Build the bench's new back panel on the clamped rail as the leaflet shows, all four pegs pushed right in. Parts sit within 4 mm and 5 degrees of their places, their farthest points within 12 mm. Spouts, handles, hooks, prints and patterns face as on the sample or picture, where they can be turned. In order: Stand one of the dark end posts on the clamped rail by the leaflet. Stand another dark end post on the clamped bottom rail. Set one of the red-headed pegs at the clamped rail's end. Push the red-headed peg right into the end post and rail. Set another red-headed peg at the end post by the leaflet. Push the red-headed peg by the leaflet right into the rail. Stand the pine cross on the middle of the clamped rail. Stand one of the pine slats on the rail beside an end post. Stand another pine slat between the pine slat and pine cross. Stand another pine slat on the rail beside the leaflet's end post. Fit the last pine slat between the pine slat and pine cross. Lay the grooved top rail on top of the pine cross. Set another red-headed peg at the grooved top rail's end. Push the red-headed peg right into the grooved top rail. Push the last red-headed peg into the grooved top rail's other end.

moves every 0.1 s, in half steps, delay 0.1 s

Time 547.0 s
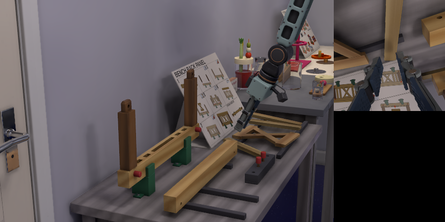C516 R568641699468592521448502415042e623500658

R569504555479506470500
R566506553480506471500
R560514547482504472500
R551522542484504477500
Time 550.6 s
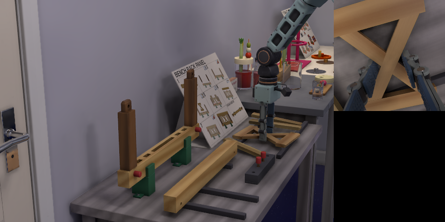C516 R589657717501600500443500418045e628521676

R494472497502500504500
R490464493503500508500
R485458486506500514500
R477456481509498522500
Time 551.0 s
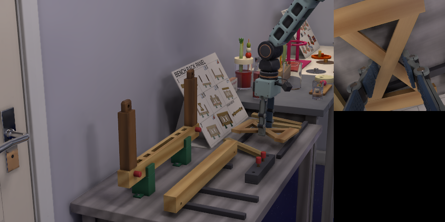C516 R587651716496600502443500418045e630517673

R466456474512498528500
R464460472514498532500
R461464469514498535500
R461466469514498535500
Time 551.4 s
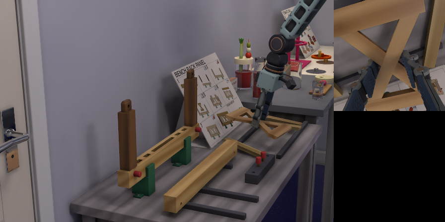C516 R580642710475596512445496417045e637507667

R461466469514496535500
R459464468514496535500
R461464469514498535500
R459466468516498536500
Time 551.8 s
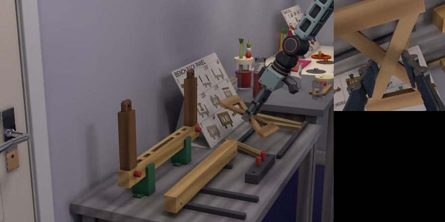C516 R572634704451585522448492415045e647504663

R458466466516496536500
R456466465516496536500
R452464464516498536500
R449466461515498533500
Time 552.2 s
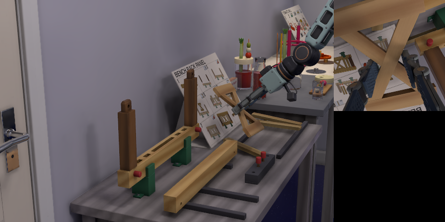C516 R562627696431566530452490413045e655506663

R443468458515498533500
R440468456517498535500
R437470453517498535500
R433472449517498532500
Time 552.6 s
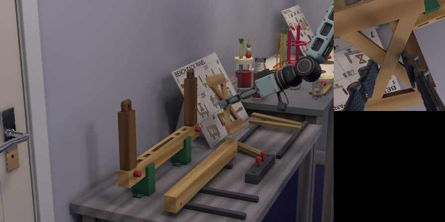C516 R550620687417542536456489411045e654514671

R430474446517498529500
R425476439517500526500e438588549
R423478436514500524500
R422480434514500521500
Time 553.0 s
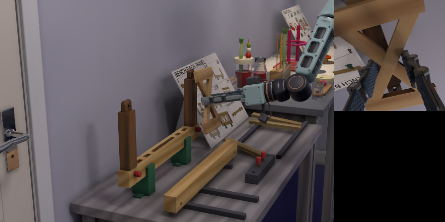C516 R534614674410519539459491409045e643532681

R424482429513502515500
R425484425512502511500
R426488424510502510500e394564491
R428490425509502508500e397562481
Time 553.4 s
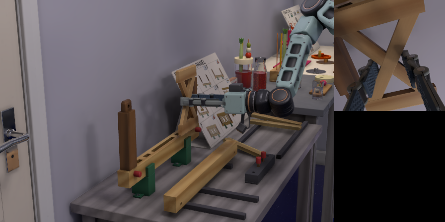C516 R517610658409506541459495409045e621547685

R436498430507504504500e406552475
R445506436506502500500
R458510451503502500500
R467512464503500500500
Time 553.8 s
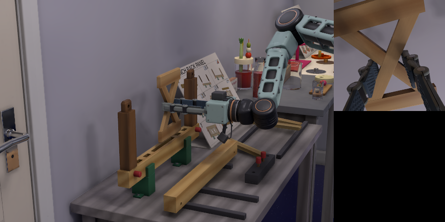C516 R503610644410501543457499410045e600559679

R481510480503500500500
R491508489
hold
R499502499
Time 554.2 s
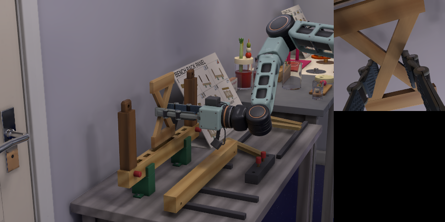C516 R500613640410501544456500410045e592563675

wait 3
R500502500
R499506501
R499510501
R499510501
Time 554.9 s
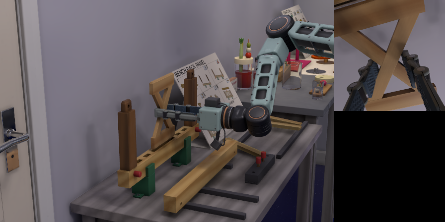C516 R499614640410501544456500410045e591564675

R500510500
R500510500
R500512500
R500514500
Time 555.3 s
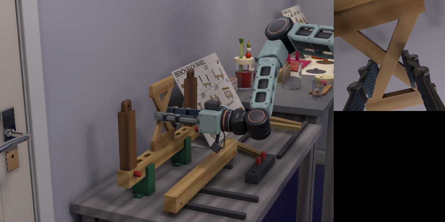C516 R499615640410500544456500410045e591565675

R500512500
R500510500
R500510500
R500510500
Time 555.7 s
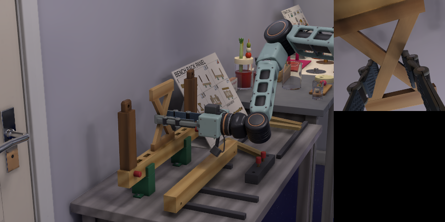C516 R499618640410501544456500410045e590567675

R500510500e501516499
R500510500
R501510501
R500512500
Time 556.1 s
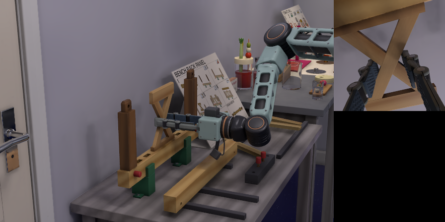C516 R499620640410500544456500410045e590569675

R500508500500500500517
hold
R500502500
hold
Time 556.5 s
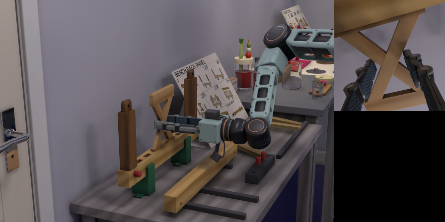C516 R499622640410501544456500410059e590570674

hold
hold
hold
R507500495
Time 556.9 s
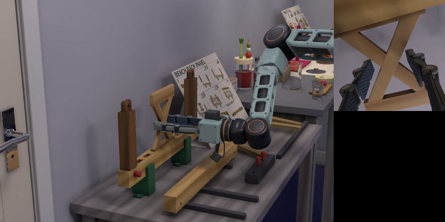C516 R499622640410501544456500410062e590570674

R515500492
R526500489499500499500
R534500490497502497500
R539502493494504492500
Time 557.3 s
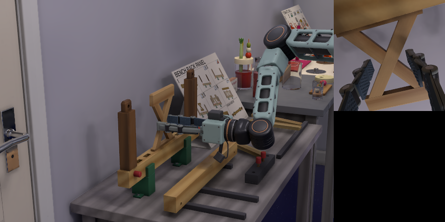C516 R502622638410501544456500410062e591571675

R541506500490504485500
R534506510485504481500e538484521
R526506519484506477500
R522506523481508474500
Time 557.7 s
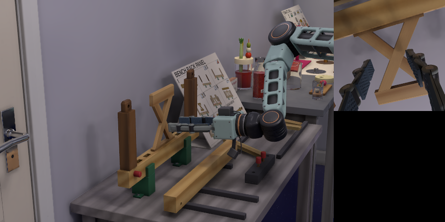C516 R511623638412514546454498411062e596569678

R522508526479508473500
R524510527478506471500
R524510527479506473500e554456518
R528510529479508473500e554458515
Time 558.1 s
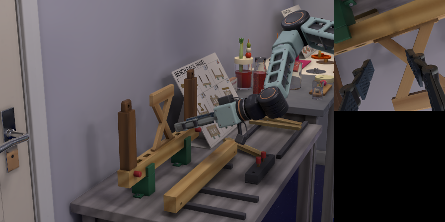C516 R516625644420538546448494415062e606559682

R532512533479508470500e557454512
R540512537479506473500e564452507
R545514539479506473495e571452506
R551518542478506471500e572452501
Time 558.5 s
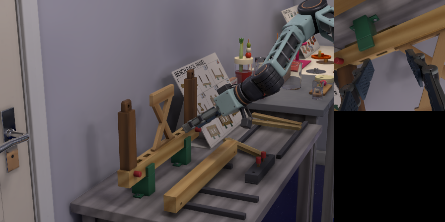C516 R523627651433561543442493419062e619550685

R555518543478506471490e569452496
R560520544478508471500e566452493
R563520547478508471496e562456489
R564520548478506471500e558460488
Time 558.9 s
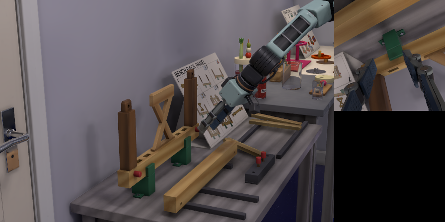C516 R535631660450580534436493423052e634539684

R564518548478506474500e550468487
R564520551478506474500e539476487
R560520550478506471500e530490495
R558516549478506471500e520504499
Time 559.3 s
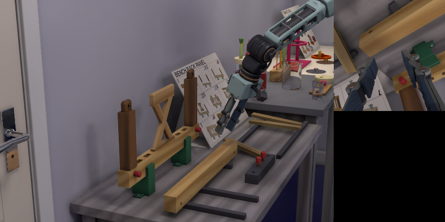C516 R549635671469593521432493427048e646532682

R556516546478506471500e514514505
R548518542478504474500
R540522537481504477500
R532528530484504479500
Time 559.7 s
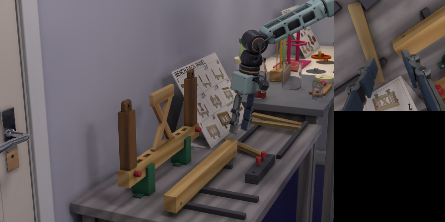C516 R561639682489599505427495431048e649535682

R525534523488502483500
R519536518491502489500
R512532511494502492500
R506524505
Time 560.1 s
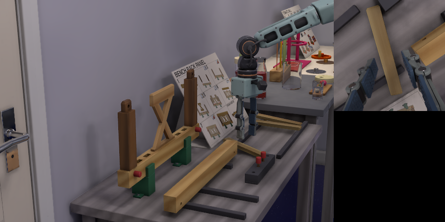C516 R566646687501600495426497433048e646541685

R501516501
R501508501
R500504500
hold
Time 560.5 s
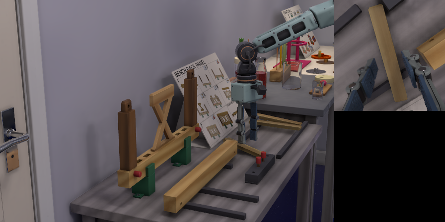C516 R567650688503600493425498434048e645544686

hold
hold
R500506500
R501514501
R500524500497498500500
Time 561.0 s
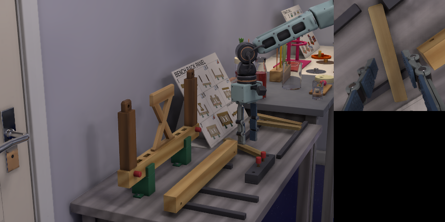C516 R567650688503600494425498434048e645544686

R499528501
R499524501
R500514500501500501460
R500508500501500501460
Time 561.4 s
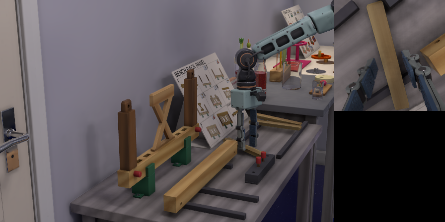C516 R567656688503600492426497433048e644548686

R500504500500500500460
R500502500500500500463
hold
hold
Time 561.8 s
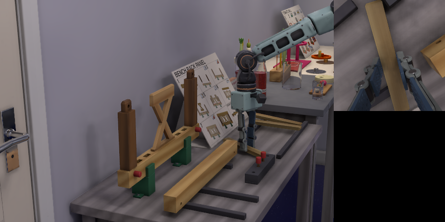C516 R567657688502600493426497433027e644548687

hold
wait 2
R500494500
R500486500e504496498
R500472500e508488497
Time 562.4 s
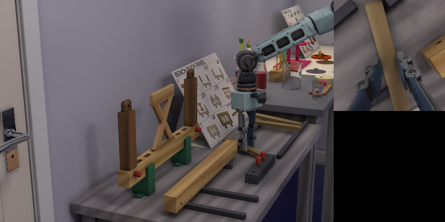C516 R567656688502600493426497433027e644548686

R497460497e507482495
R491450489504500504500
R484448477507500507500
R474446463512500511500
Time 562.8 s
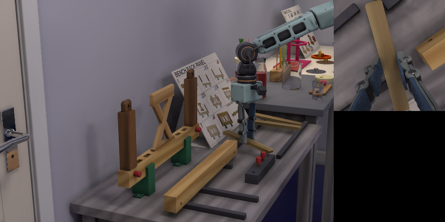C516 R566648687501600494426497433027e646543685

R463446449516498518500
R455450437521498522500e496448480
R449454428522498523500e484450479
R443458423524496525500e470452480
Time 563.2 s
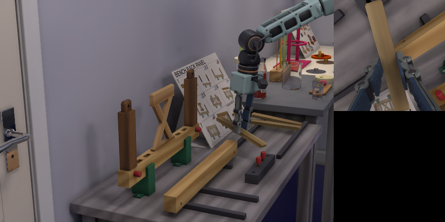C516 R559637676489599507427497432027e646532681

R442460422522496526500e458458480
R442464422522496526500e446470485
R440468423522496526500e434480488
R440474423522494526500e417494489
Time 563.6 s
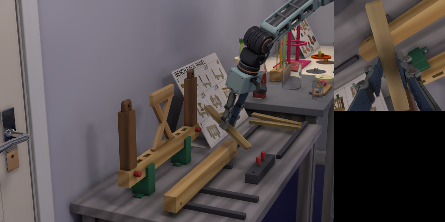C516 R547628659471593524430496429027e637523677

R439476422522494526500e405504488
R436478422521494527500e392514482
R433478425521494527500e383520473
R432478429521492527500e382522462
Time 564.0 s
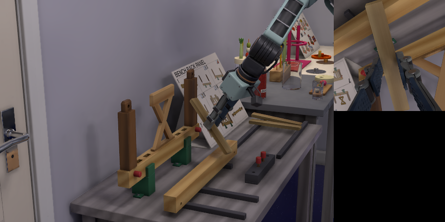C516 R533623642452580537434495425027e616523674

R431482431522490526500e384526455
R425480434522490526500e388530448
R423478436521490527500e399528442
R424476441521488527500e413526438
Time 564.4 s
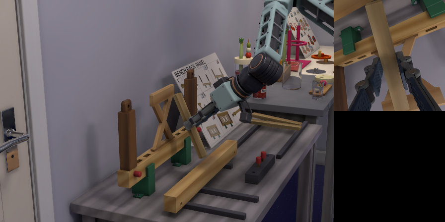C516 R517618627435561545440495420027e590528664

R423474442521488527500e421526438
R421472446519488526500e434524439
R423476451519488526500e443524441
R432484456516488523500e453526448
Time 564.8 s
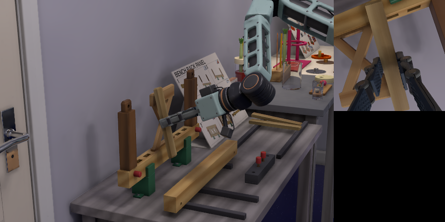C516 R498612613419536547449497414027e569535647

R441492464515490519500e462526456
R454500473512492514500e470526467
R467504480509494511500
R483506489505496507500
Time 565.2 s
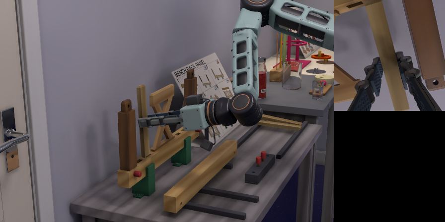C516 R487610606413521544454499411027e563540641

R490506496
hold
R499502499500500500500
hold
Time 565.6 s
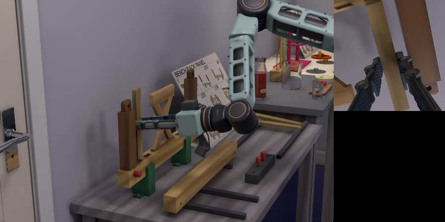C516 R484611604412518543456500410027e562542639

hold
hold
R500502500
R500506503
R500510503501500501500
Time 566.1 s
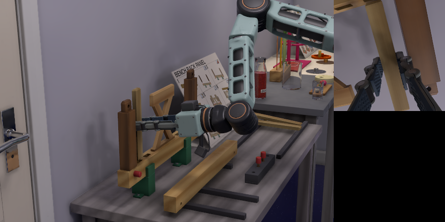C516 R484612604412518543456500410027e561542638

R500510500
R500510500
R500510500
R500512500
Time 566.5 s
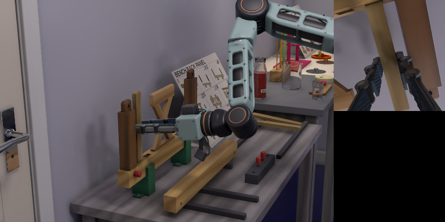C516 R484614605412517544456500410027e561544638

R500512500
R500510500
R500510500
R500510500
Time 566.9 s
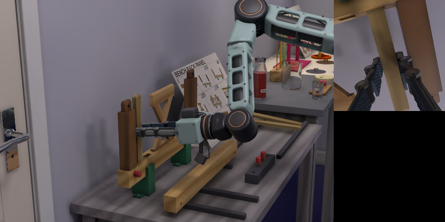C516 R484616604411517543456500410027e560546637

R500510500
R500510500
R500512500
R500512500
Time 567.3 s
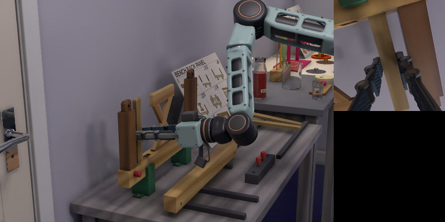C516 R484619605411517543456500410027e559547637

R500512500
R501508501500500500510
R501504501500500500507
hold
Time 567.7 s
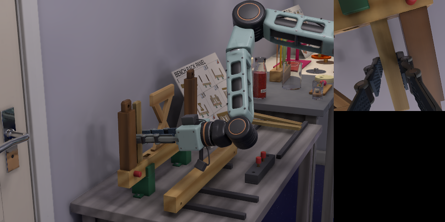C516 R484621605411517543456500410033e559549636

R499500501
hold
hold
hold
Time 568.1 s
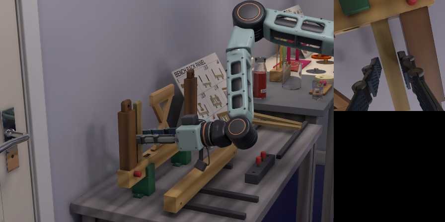C516 R484621605412517543456500410034e559549636

hold
R507498495
R517496494
R529496492501498499500e503500506
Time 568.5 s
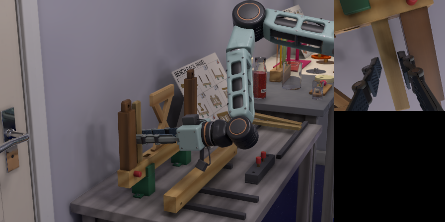C516 R485621604411517543456500410034e559549636

R539496496504496498500
R548498507508490497500
R550500519512486492500
R547506538517482491500
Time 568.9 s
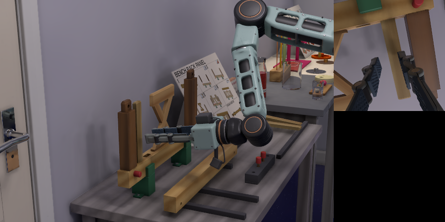C516 R494620605410517539461505408034e560547638

R543510551521476489500e537456537
R542512558522474488500e544452541
R542512561522474488500e545450536
R542512561522474488500e546450529
